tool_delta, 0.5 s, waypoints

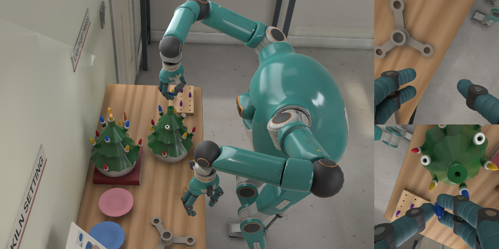R -14 1026 1205, 4 98 17, -87 12 -48, 2, tips 0 -10 146, 12 8 147, -12 9 147. L 86 1082 754, 0 100 0, 92 0 40, 48, tips 0 33 146, 12 -32 147, -12 -32 147. Base. Camera 1282, 3 70 71, 100 -4 0

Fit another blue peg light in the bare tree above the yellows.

R576567487504493510498t500503499i500498499m500498499 L500500500500500500500t500500500i500500500m500500500
